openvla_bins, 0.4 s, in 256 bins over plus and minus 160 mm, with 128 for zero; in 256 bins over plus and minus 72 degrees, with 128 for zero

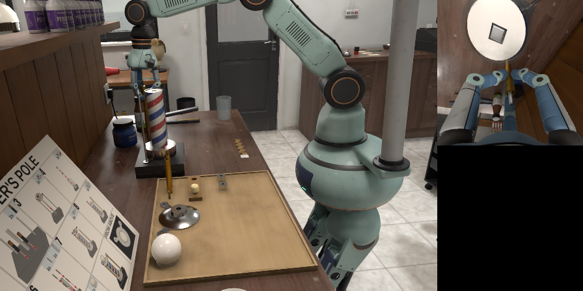R -243 -163 1101, -4 93 36, -100 -4 0, 8, tips 0 -13 146, 10 4 146, -11 5 146. Base. Camera 494, -3 -92 -39

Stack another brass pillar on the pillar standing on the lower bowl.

128 129 128 128 128 128 18 128 113 136 141 139 136 116 138 135 128 128 128
